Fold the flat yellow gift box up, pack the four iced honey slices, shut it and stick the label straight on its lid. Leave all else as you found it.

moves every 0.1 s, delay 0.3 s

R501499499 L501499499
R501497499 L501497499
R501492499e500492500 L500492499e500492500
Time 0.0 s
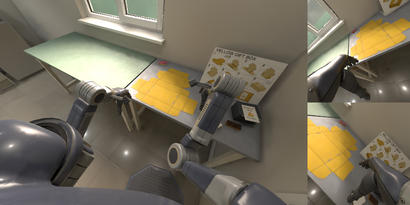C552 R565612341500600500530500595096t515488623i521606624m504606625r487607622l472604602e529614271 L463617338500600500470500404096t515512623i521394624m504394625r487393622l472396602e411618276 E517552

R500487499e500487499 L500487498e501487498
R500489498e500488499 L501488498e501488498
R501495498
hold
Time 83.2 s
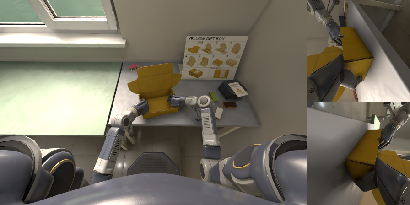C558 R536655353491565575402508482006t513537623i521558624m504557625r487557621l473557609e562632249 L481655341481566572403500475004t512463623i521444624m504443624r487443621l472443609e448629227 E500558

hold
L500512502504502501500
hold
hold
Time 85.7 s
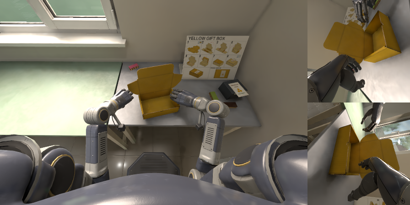C558 R542635339509579561406486532096t515491624i521602625m504602625r487603622l472601604e547631237 L460632336481586548428520434031t514476624i521430625m504429625r487429622l472427609e451630230 E500558

R503500498493516506500 L475497507493486490500
R503500498493516506500 L475497507493487489500
R503499498493515507500 L474497507493487489500
R504499498493515507500 L474497506493486490500
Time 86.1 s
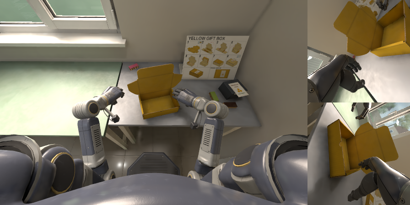C558 R544635338513586549418482555096t515491624i521602625m504602625r487603622l472602604e546631236 L449631339487593535447523418031t514476624i521430625m504429625r487429622l472427609e450632239 E500558

R504499498493516507500 L475497506494487490500
R504499498493516507500 L481498505495490492500
R504499498493515506500 L487498503496493495500
R504500498493515506500 L493499500498496498500
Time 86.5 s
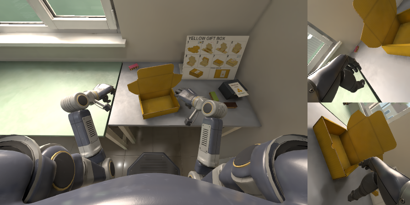C558 R546635337514592536436481574096t515491624i521602625m504602625r487603622l472602604e547631236 L438630342497597522469520407031t514476624i521430625m504429625r487429622l472427609e447632249 E500558

R504500498493515507500
R505500498493516507500
R507499497493516507500
R509500497493516506500
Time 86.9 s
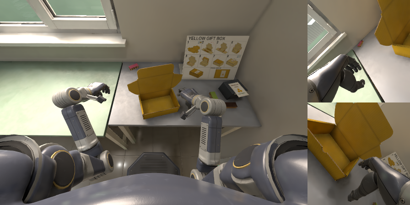C558 R547635336512597522457485589096t515491624i521602625m504602625r487603622l472602604e551632238 L432629343503599516482517403031t514476624i521430625m504429625r487429622l472427609e444631255 E500558

R513500498494516506500
R519500497495516505500
R526500496495517504500e510499505
R536500495497518504500e507500502
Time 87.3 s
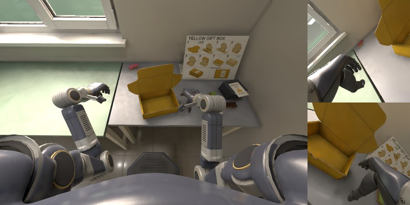C558 R550635334505599510482492598096t515491624i521602625m504602625r487603622l472602604e556632242 L432629343503599516482517403031t514476624i521430625m504429625r487429622l472427609e444631255 E500558

R545501494498517502500
R549501494499516501500
R552501494500517500500
R553501494500517500500
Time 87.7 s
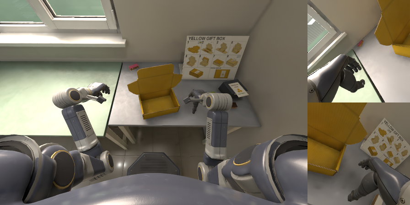C558 R561636333499600503509498600096t515491624i521602625m504602625r487603622l472602604e559632244 L432630343503599516482517403031t514476624i521430625m504429625r487429622l472427609e445631254 E500558

R552502494500516500500
R551506494500515500500
R547512494500514499500
R535524496499511499500
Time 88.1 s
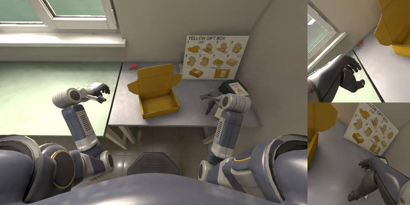C558 R584636330498600502534499594096t515491624i521602625m504602625r487603622l472602604e560632245 L432629343503599517482517403031t514476624i521430625m504429625r487429622l472427609e444631255 E500558

R522534497500508500500
R509531498
R502522499
R499511500500500499500
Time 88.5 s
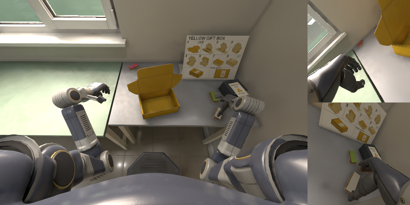C558 R603642328499600501553500585096t515491624i521602625m504602625r487603622l472602604e562632245 L432629343503599517482517403031t514476624i521430625m504429625r487429622l472427609e444631255 E500558

hold
hold
hold
hold
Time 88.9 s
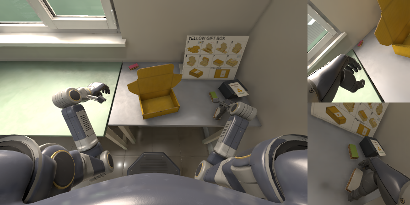C558 R606653327499600502555499583096t515491624i521602625m504602625r487603622l472602604e557632243 L432629343503599517482517403031t514476624i521430625m504429625r487429622l472427609e444631255 E500558

hold
L499500500
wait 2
L500500499
hold
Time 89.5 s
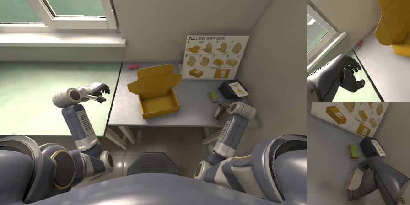C558 R606653328499600502555499583096t515491624i521602625m504602625r487603622l472602604e556632243 L432630343503599516482517403031t514476624i521430625m504429625r487429622l472427609e444631255 E500558

R500500499t500506501i500498500m500496500r500497500l500497502
R501503497499501499500t500513501i500490500m500488500r500489500l500491504
R501506496499503499500t500511500r500489500l500491504
R500508497t500502499i500493498m500495500r500496500l500497501
R500509499t500499500i500504499r500497500l500498501
R500508499499500500500t500505501i500503501m500499500
Rt500510501i500500501m500497500
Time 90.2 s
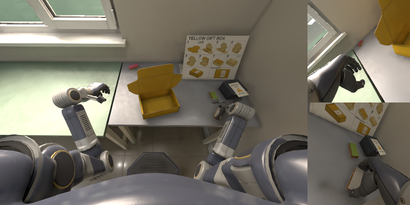C558 R606654327500600501557500582077t515501625i521593626m504593625r487593622l472594607e555632243 L432630343503599516482517403031t514476624i521430625m504429625r487429622l472427609e444631255 E500558

Rt500511501i499496501
R500499499i500495500m500495500r500499500l500499500
R500496499t500509500m500493500r500497500l500498501
R500492499
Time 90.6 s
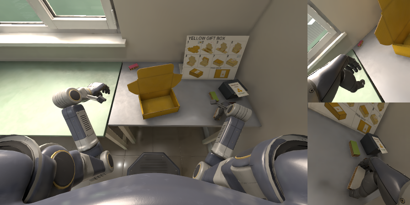C558 R606657327500600500557500582078t515501625i521595626m504593625r487591622l472592608e554632242 L432630343503599516482517403031t514476624i521430625m504429625r487429622l472427609e444631255 E500558

R500484499t500510500
R500477499t500511500i500496500m500493499r501498500l500499500
R499467500l500499500
R495461500500499500500e526497508
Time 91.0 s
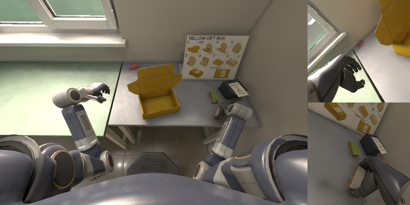C558 R606655327500600500557500582075t515503625i521593626m504592625r487589622l472591609e555632243 L432630343503599516482517403031t514476624i521430625m504429625r487429622l472427609e444631255 E500558

R484462501500495500500
R472469502500491500500
R460482504500487500500
R453493505500484501500t499510500i500498500m500494500r500498500
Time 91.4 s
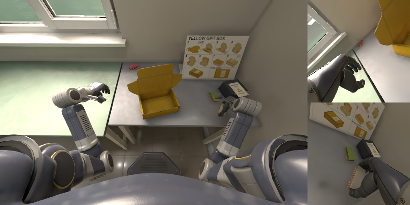C558 R605642327500600500557500582074t516502624i521592626m504591625r488589622l472589609e563631245 L432630343503599517482517403031t514476624i521430625m504429625r487429622l472427609e444631255 E500558

R449499505500483501500
R449500505500483500500t499509500
R449501505500484500500
R449501505500484500500t498508500m500495500
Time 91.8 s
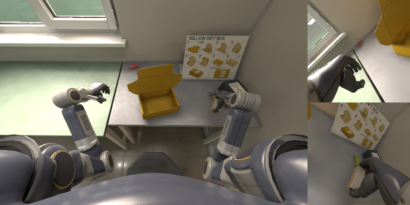C558 R589633329500600500541500591074t515502624i521592625m504591625r487589622l472589609e565631247 L432630343503599516482517403031t514476624i521430625m504429625r487429622l472427609e444631255 E500558

R449501505500484501500t498507500i500499500r500499500
R449500505500485501500
R449500504500488500500t500507501i500500501e511498511
R449500503500490500500t500506501m500496500e512497514
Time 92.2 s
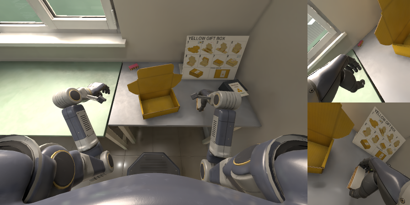C558 R566634332501600500517500599075t515502624i521592625m504591625r487589622l472589609e562632246 L432630343503599516482517403031t514476624i521430625m504429625r487429622l472427609e444631255 E500558

R450500502500491501500e511497519
R449500501500493501500t500510500i500497500m500494500e510496524
R449499501501494500500t500512500i500496500e508494529
R449499501501494500500
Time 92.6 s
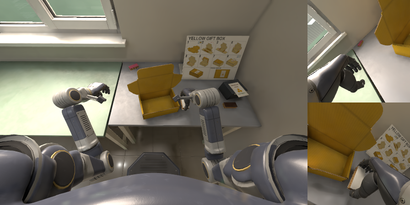C558 R544634334501600500497500600076t514502624i521593626m504592625r487589622l472589609e566631251 L432630343503599517482517403031t514476624i521430625m504429625r487429622l472427609e444631254 E500558

R449499501500495501500
R450499501500495501500m500493500
R450499501500495501500
R451500501500495501500
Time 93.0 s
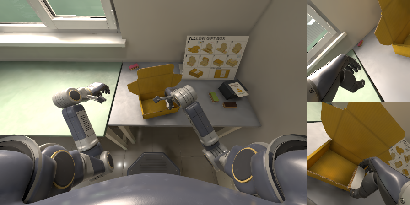C558 R521634336501600500487500599075t515502624i521592626m504592625r487589622l472589609e569628264 L432630343503599516482517403031t514476624i521430625m504429625r487429622l472427609e444631255 E500558

R461499500501496501500e487488526
R474499500501497501500
R488499500
R497499499500499500500
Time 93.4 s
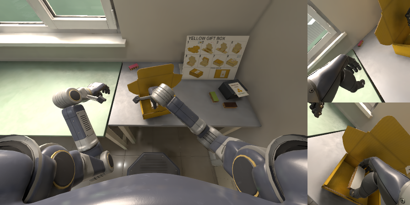C558 R498634337500600500479500598075t515502624i521592626m504592625r487589622l472589609e564623280 L432630343503599517482517403031t514476624i521430625m504429625r487429622l472427609e445631254 E500558

hold
hold
hold
hold
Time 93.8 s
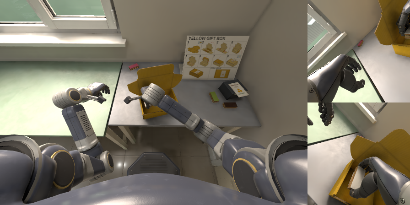C558 R491634337500600500476500597075t515502624i521592626m504592625r487589622l472589609e561620285 L432630343503599517482517403031t514476624i521430625m504429625r487429622l472427609e445631254 E500558

R502500499
hold
hold
hold
R500512500
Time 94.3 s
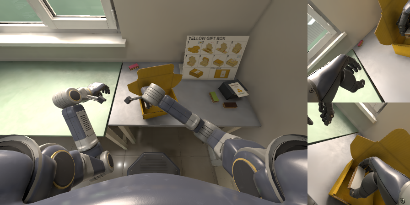C558 R492634337500600500476500597075t515502624i521592626m504592625r487589622l472589609e562620284 L432630343503599516482517403031t514476624i521430625m504429625r487429622l472427609e445631254 E500558

R499525501
R500534501
R500537500
R500532499500501501500
R500524498
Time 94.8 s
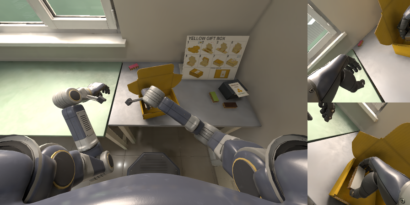C558 R491640338500600500476500597075t515502624i521592626m504592625r487589622l472589609e562622281 L432630343503599516482517403031t514476624i521430625m504429625r487429622l472427609e445631254 E500558

R501515499
R501508499
hold
hold
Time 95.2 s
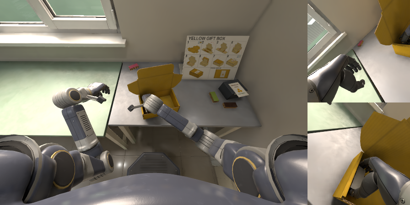C558 R491654338500600500477500597075t515502624i521592626m504592625r487589622l472589609e562626274 L432630343503599516482517403031t514476624i521430625m504429625r487429622l472427609e445631254 E500558

hold
Rt500508501i499498501m500495500
Rt500503500i500499500m500498500
Rt500499500i500501500m500501500r500501500l500501500
Rt500498500i500502500m500502500r500503500
Rt500497500i500504500m500503500r500504500l500503499
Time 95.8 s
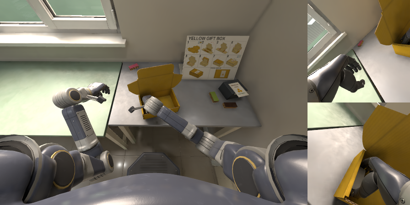C558 R491656338500600500477500597075t515502624i521592626m504592625r487589622l472589609e563626272 L432630343503599516482517403031t514476624i521430625m504429625r487429622l472427609e445631254 E500558

Rt500496500i500504500m500504500r500505500l500504498
Rt500491500i500506500m500509500r500512500l500510496
R500499500i500505500r500509500l500510495
Rr501507500l500506497
Ri500501500l500502499
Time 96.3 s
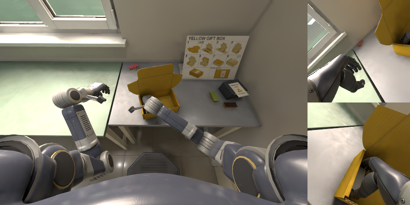C558 R491656338500600500477500597083t515498624i521597626m504595625r487593622l472592608e563626272 L432630343503599516482517403031t514476624i521430625m504429625r487429622l472427609e445631254 E500558

Rl500501500
R501499499l500500501
R501496499l501500500
R501485498l500501500
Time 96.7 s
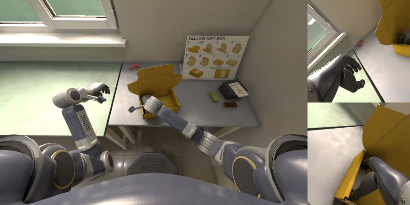C558 R491656338500600500477500597096t515491624i521600626m504603625r488603622l472602604e562626273 L432630343503599516482517403031t514476624i521430625m504429625r487429622l472427609e445631254 E500558

R501471498e501493516
R501458497e500489523
R504452497e499488524
R519460499l500501500e505493513
